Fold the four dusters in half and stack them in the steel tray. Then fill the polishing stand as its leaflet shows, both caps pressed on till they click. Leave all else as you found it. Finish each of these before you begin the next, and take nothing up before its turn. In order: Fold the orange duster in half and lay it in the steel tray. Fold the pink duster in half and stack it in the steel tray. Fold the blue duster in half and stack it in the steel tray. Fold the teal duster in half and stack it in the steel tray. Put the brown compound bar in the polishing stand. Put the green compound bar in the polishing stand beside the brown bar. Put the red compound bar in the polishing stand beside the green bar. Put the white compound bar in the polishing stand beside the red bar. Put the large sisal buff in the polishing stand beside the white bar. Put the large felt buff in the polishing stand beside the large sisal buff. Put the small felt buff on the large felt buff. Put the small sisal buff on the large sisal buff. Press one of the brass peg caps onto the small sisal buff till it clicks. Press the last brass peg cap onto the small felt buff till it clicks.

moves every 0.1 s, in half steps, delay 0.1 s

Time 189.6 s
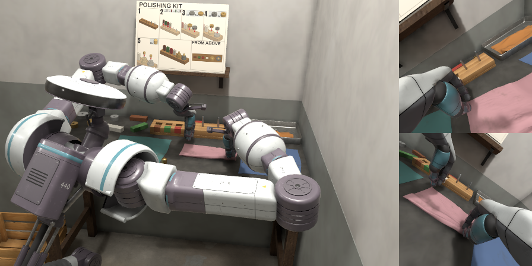C525 R538686596501600509511491599000t523566649i529583653m506575654e571643456 L495679627503600500489500401005t522455654i530429654m506429655e389613654

L496488451
L496494460498500499500
L498498470
L499500484
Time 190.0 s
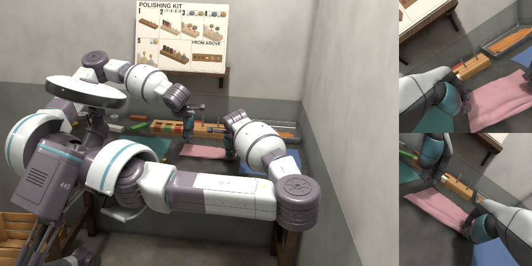C525 R538686596501600509511491599000t523566649i529583653m506575654e571643456 L494675617504600500489501401005t522455654i530429654m506429655e393611652

hold
hold
hold
L500500496t500503499i500497500m500497500
L498502490t500506499i500494500m500494500
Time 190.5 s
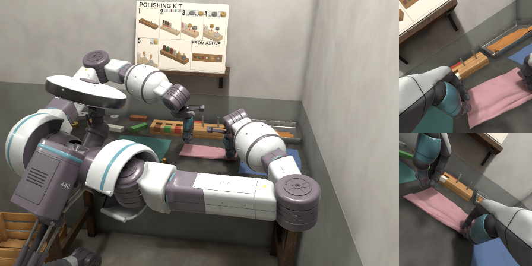C525 R538686596501600509511491599000t523566649i529583653m506575654e571643456 L494675615504600500489500401005t522455654i530429654m506429655e394611652

L498506486t500510500i500491500m500491500
L498508481499500502500t500510500i500490500m500490500
L499510479
L499512479501500503500e517494493
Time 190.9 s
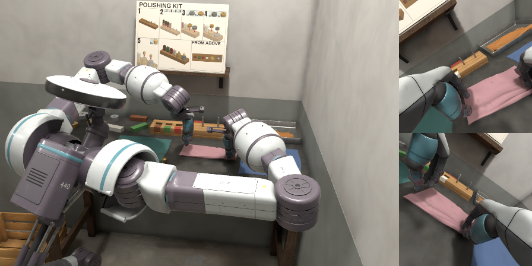C525 R538686596501600509511491599000t523566649i529583653m506575654e571643456 L493676612503600500489500401023t521464653i530421654m506420654e396611652

L499516484m500499500
L499516488
L498520495499500502500
L499520497
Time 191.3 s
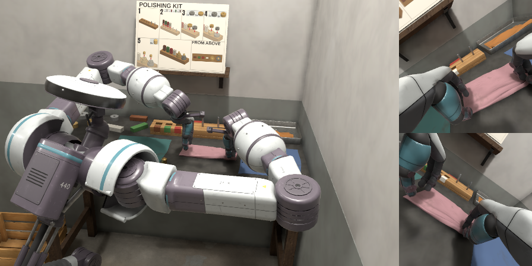C525 R538686596501600509511491599000t523566649i529583653m506575654e571643456 L493680608502600500489500401029t521467653i530417654m506417655e399611651

L501522498499500502500
L502524496
L499524497501500503500
L499522497
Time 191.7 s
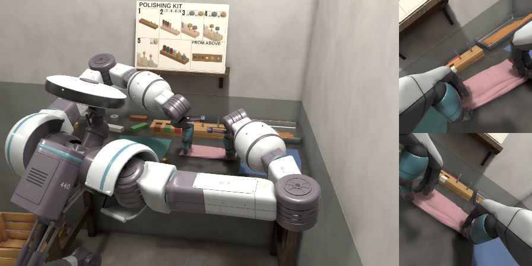C525 R538686596501600509511491599000t523566649i529583653m506575654e571643456 L493684607501600499489500401029t521467653i530417654m506417655e401614651

L500518500
L500512500
L500506500
L500502500
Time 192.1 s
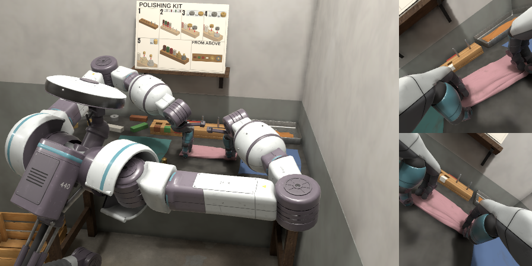C525 R538686596501600509511491599000t523566649i529583653m506575654e571643456 L493688607500600500489500401029t521467653i530417654m506417655e402616651

hold
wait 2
L500502500
hold
L500502500
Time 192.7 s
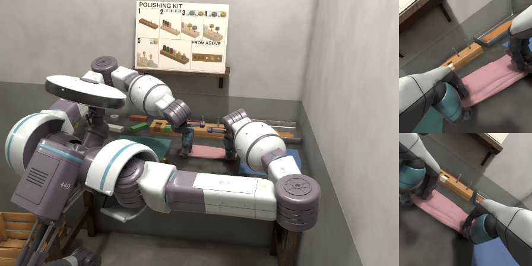C525 R538686596501600509511491599000t523566649i529583653m506575654e571643456 L493689607500600500489500401029t521467653i530417654m506417655e402616652

L500502500
L500504500
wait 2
L501502503t500499500i500501500m500502500
L500502504t500495500i500504500m500505500
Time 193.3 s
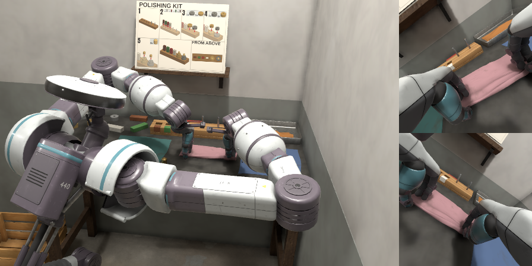C525 R538686596501600509511491599000t523566649i529583653m506575654e571643456 L493689607500600500489500401029t521467653i530417654m506417654e402616652

L501502507
L501502507i500504500m500505500
L502502505t500497500i500504500m500505500
L502500505t500497500i500503500m500505500
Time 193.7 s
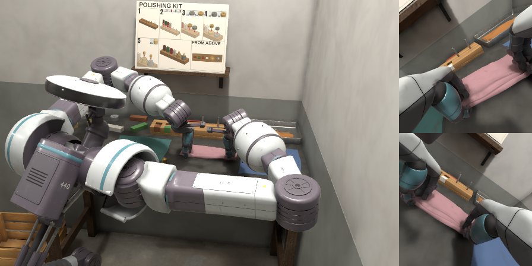C525 R538686596501600509511491599000t523566649i529583653m506575654e571643456 L493689608500600500489500401020t522462653i530422654m506422654e401617652

L501500507t500497500i500504500m500505500
L499502506t500496500i500504500m500505500
Lt500496500m500505500
Lt500495500i500504500m500505500
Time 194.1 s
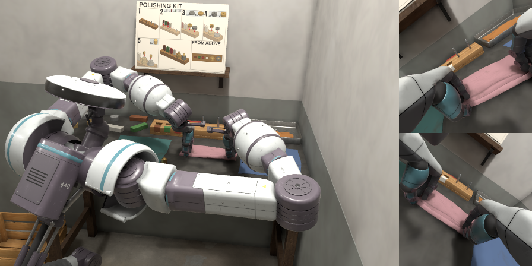C525 R538686596501600509511491599000t523566649i529583653m506575654e571643456 L493689610500600500489500401012t522460653i530426654m506428654e401617652

L502502501t500495500i500504500m500505500
Lt500494500i500504500m500505500
Lt500493499i500504500m500505500
L500502500t500492499i500504500m500505500
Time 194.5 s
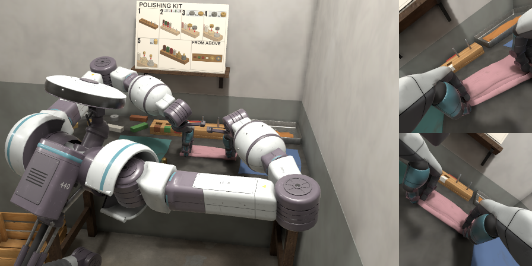C525 R538686596501600509511491599000t523566649i529583653m506575654e571643456 L493689610500600500489500401005t521457654i530430654m506433655e401617652

Lt501497499i500505500m500505500
Li500505500
Li500506499
Lt500493498i500503499m500502499
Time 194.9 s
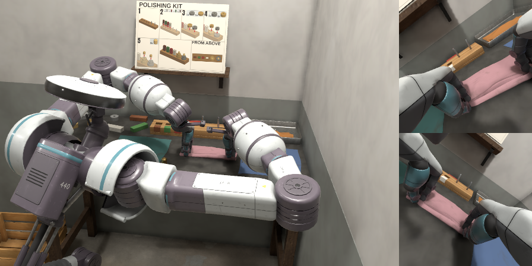C525 R538686596501600509511491599000t523566649i529583653m506575654e571643456 L493689610500600500489500401000t521456654i530434655m506438655e400617652

Lt501484496i499507497m500504498
Lt502477492i499512494m501506496
Lt502475491i499514494m501507496
hold
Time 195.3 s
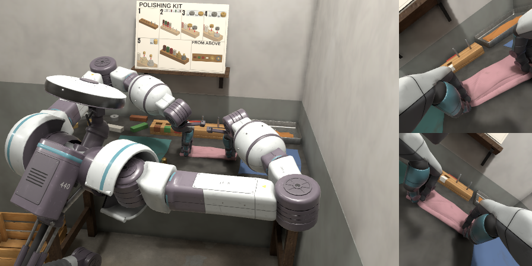C525 R538686596501600509511491599000t523566649i529583653m506575654e571643456 L493689610500600500489500401000t521454654i529436655m506439654e400617652

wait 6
L502500501
R501498503 L502498501
R501494503 L500494500
R501492503498500499500 L500488500
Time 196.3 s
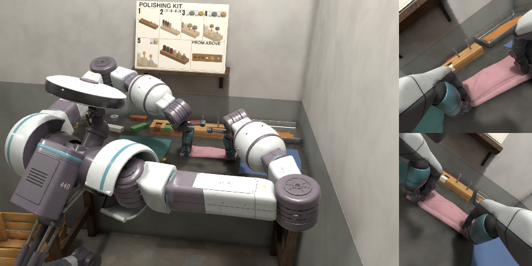C525 R538686596501600509511491599000t523566649i529583653m506575654e571642456 L493689610500600500489500401000t521453653i529436655m506439654e401617652

R500490504 L500484500
R499488506497500501500 L500484500
R500488504497500501500 L500484500
R502490505497500501500 L500482500500498500500
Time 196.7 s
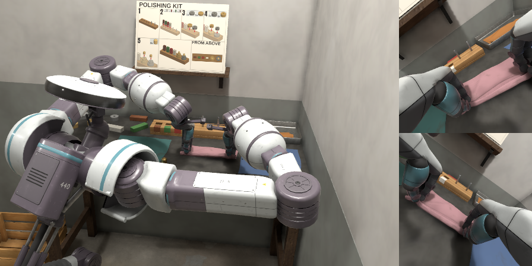C525 R538684597501600508511492599000t523566649i529583653m506575654e571641458 L493686610500600500489500401000t521451653i529436655m506440654e400615652

R502490505498500499500 L500484500
R501490503498500499500 L502486501
R501494503 L500490500e496490498
R501496503 L500494500e496490498
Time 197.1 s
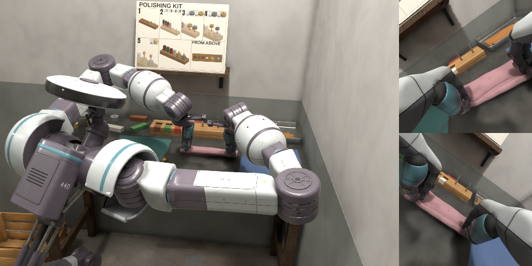C525 R538682598501600506511494599000t523566649i529583653m506575654e572640460 L493682610500600500490500401000t521451653i529436654m506440654e400614652

L500498500
hold
hold
R498496499 L500496500
R498492499 L500490500
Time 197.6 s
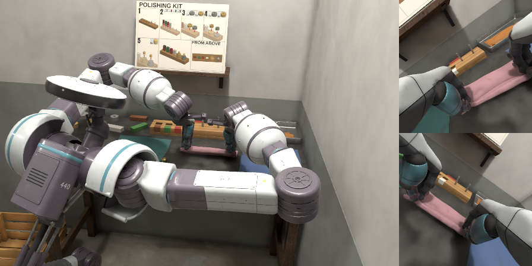C525 R538681598501600506511494599000t523566649i529583653m506575654e572640460 L493681610500600500490500401000t521451653i529436654m506440654e399613651

R500486500 L498484499
R500480500 L498480499
R500476500 L500476500
R500474500 L500474500500502500500
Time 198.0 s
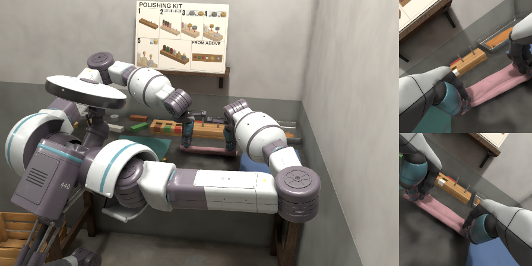C525 R538678598501600506511494599000t523566649i529583653m506575654e572639460 L493678610500600500490500401000t521451653i529436654m506440654e399611651

R500472500 L500472500
R499472502 L500472500
R501474503 L499472502e495480493
R502474501 L499474502
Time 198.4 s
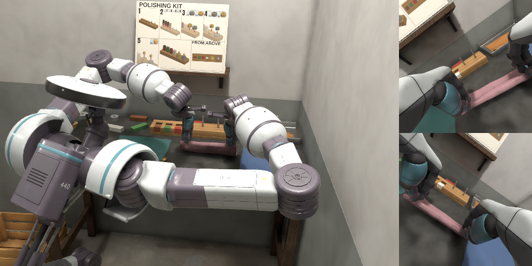C525 R538672598501600506511494599000t523566649i529583653m506575654e572637461 L493672610500600500489500401000t521451653i529436654m506440654e398609650

R502474501 L500472500
R500474500 L500474500
R500472500 L502474501501500498500
R501472503501500498500e501498512 L502474501504500497500
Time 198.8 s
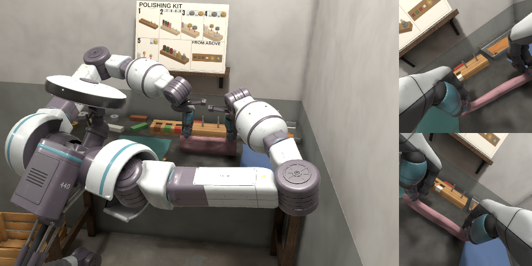C525 R538667598501600506511494599000t523566649i529583653m506575654e571635462 L493667610500600500489500401000t521451653i529436654m506440654e396605649

R503474504e501496507 L502472501
R504476502499500497500e501492507 L503472504501500498500
R503472504 L504472505501500498500
R503474504501500498500 L503474504501500498500
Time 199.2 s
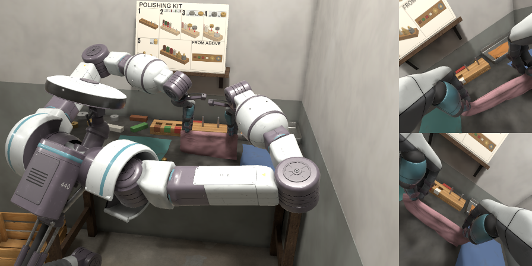C525 R539661599502600506511494599000t523566649i529583653m506575654e572633463 L494661611502600502489502401000t521451653i529436654m506440654e396603648

R504474505 L504474505501500498500
R506472505501500498500 L504474505502500496500
R506472505 L504472505e496482491
R505474507501500498500 L506472505503500499500
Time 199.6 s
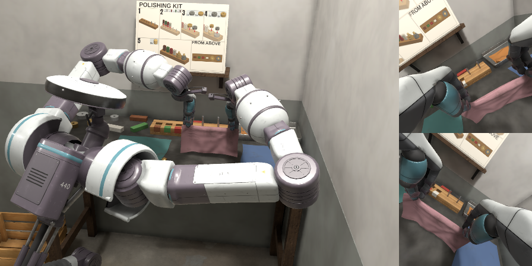C525 R540655600503600507511493599000t523566649i529583653m506575654e571631465 L495655612503600502489503401000t521451653i529436654m506440654e395600647

R506474505502500496500 L507474504503500499500
R506474505 L508474506502500496500
R506476505 L506476505
R504478506501500498500 L504480505501500498500
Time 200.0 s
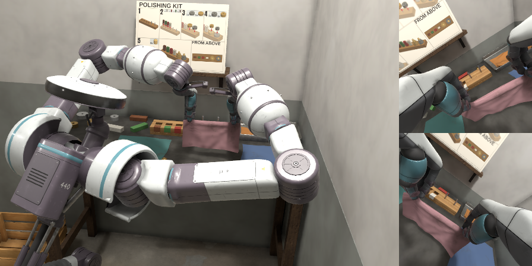C525 R541649601505600507511492599000t523566649i529583653m506575654e571629467 L497649613505600504489504401000t521451653i529436654m506440654e394597646

R504484505 L504486505
R504490502 L504490505
R502494501
L500498500
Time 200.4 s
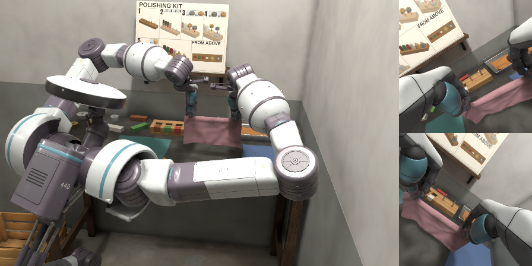C525 R542646602506600508511492599000t523566649i529583653m506575654e571627468 L497646614505600504489505401000t521451653i529436654m506440654e394596645

hold
hold
hold
hold
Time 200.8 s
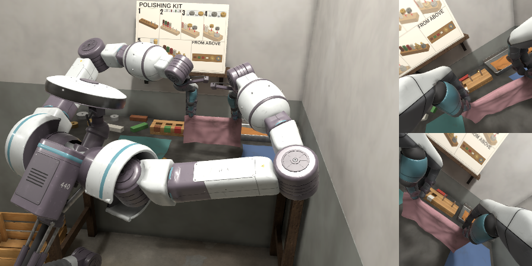C525 R542645602506600508511492599000t523566649i529583653m506575654e571627468 L497645614506600504489505401000t521451653i529436654m506440654e394596645

hold
hold
hold
hold
